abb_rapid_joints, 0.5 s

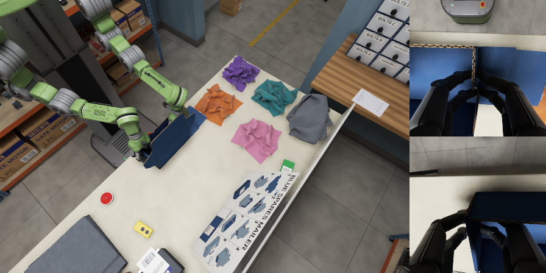R joints -20 -16 76 43 27 -116 -32, 532 -88 825, 21 -14 -97, 3 99 -14, 3, tips 19 -10 143, 18 9 142, -18 9 143, -18 -10 143. L joints -7 3 70 27 49 -128 -37, 553 125 828, -4 -5 -100, 0 100 -5, 2, tips 19 4 144, 18 -14 146, -18 -8 142, -18 11 144. Torso joints 661. Base. Camera 1013 -210 1806, -30 34 -89, 78 63 -2
T_ROB_R: MoveAbsJ [-20.0,-15.7,76.0,43.2,26.9,-116.2,-32.0], vmax, fine, tool0;
T_ROB_R: g_MoveTo 3.0;
T_ROB_R: Set_thumb [18.8,-9.7,143.0];
T_ROB_R: Set_index [18.4,9.3,142.0];
T_ROB_R: Set_middle [-18.4,9.2,142.6];
T_ROB_R: Set_ring [-18.4,-9.7,143.1];
T_ROB_L: MoveAbsJ [-7.2,2.8,69.8,27.4,48.6,-127.5,-37.1], vmax, fine, tool0;
T_ROB_L: g_MoveTo 2.2;
T_ROB_L: Set_thumb [18.8,4.0,144.2];
T_ROB_L: Set_index [18.4,-14.2,145.7];
T_ROB_L: Set_middle [-18.4,-7.8,142.2];
T_ROB_L: Set_ring [-18.4,10.8,144.0];
Set_torso [661.2];
Set_base [0.0,0.0,0.0];

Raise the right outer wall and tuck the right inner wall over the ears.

T_ROB_R: MoveAbsJ [-20.1,-15.5,75.6,43.0,26.7,-116.0,-32.1], vmax, fine, tool0;
T_ROB_R: g_MoveTo 0.0;
T_ROB_R: Set_thumb [18.8,8.1,132.8];
T_ROB_R: Set_index [18.4,-14.3,129.3];
T_ROB_R: Set_middle [-18.4,-17.6,126.9];
T_ROB_R: Set_ring [-18.4,19.2,125.6];
T_ROB_L: MoveAbsJ [-5.6,6.1,79.3,20.4,62.8,-133.9,-31.7], vmax, fine, tool0;
T_ROB_L: g_MoveTo 3.0;
T_ROB_L: Set_thumb [18.8,7.9,144.0];
T_ROB_L: Set_index [18.4,-13.6,145.5];
T_ROB_L: Set_middle [-18.4,-8.0,142.7];
T_ROB_L: Set_ring [-18.4,12.0,143.8];
Set_base [-0.1,0.0,0.0];
